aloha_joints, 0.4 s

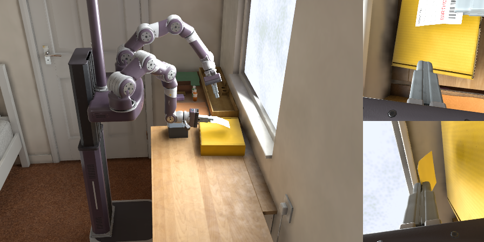R joints -41 62 50 68 45 -85 -91, 516 -4 147, 99 -7 -9, -9 -1 -100, 0. L joints 5 44 18 82 54 36 30, 565 131 220, 24 -46 -86, -95 8 -30, 0. Torso joints 874. Base. Camera 229 -1777 1209, 6 86 -51, 100 -7 0
[0.096, 0.773, 0.316, 1.436, 0.951, 0.624, 0.529, 0.00, -0.710, 1.086, 0.878, 1.187, 0.781, -1.492, -1.582, 0.00, 0.874, 0.000, 0.000, 0.000]

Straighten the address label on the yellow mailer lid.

[0.026, 0.803, 0.279, 1.421, 0.861, 0.570, 0.680, 0.02, -0.689, 1.071, 0.862, 1.198, 0.761, -1.427, -1.592, 0.02, 0.874, 0.000, 0.000, 0.000]
